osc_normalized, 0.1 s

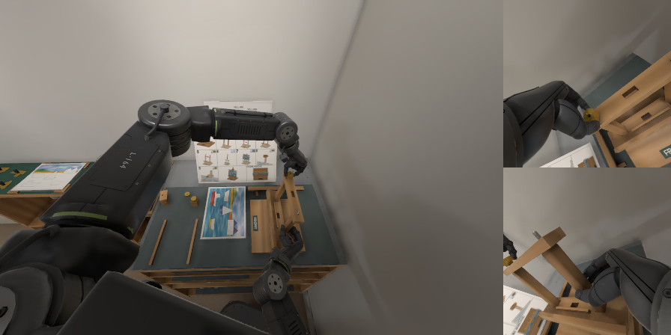R 407 -25 154, 90 36 -23, 32 -93 -20, 15, tips 13 23 104, 17 50 105, 3 51 105, -11 50 103, -23 46 92. L 559 4 263, -7 22 -97, -35 91 23, 10, tips 15 -24 104, 12 -56 105, 5 -38 53, -8 -34 48, -18 -35 43. Base. Head 17 46. Camera 131 23 723, 66 20 -72, 29 -96 0

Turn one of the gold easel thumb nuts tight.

[0.000, 0.000, 0.000, 0.000, 0.000, 0.000, 0.99, 0.000, 0.000, 0.000, 0.000, 0.000, 0.000, 0.000, 0.000, 0.000, 0.000, 0.000, 0.000, 0.000, 0.000, 0.000, -0.003, -0.001, 0.001, -0.014, 0.039, -0.164, 1.00, 0.000, 0.000, 0.000, 0.000, 0.000, 0.000, 0.000, 0.000, 0.000, 0.000, 0.000, 0.000, 0.000, 0.000, 0.000, 0.000, 0.000, 0.000, 0.000, 0.000]
